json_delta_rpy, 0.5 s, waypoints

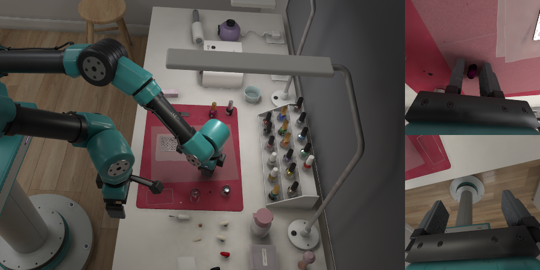R 558 -189 247, 0 0 -100, 0 -100 0, 94. L 788 55 20, 0 0 -100, 28 96 0, 29. Camera 742 -639 1136, 1 60 -80, 100 6 6

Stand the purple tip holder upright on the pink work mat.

{"left": {"position": {"x": 0.1, "y": 0.1, "z": -4.4}}}
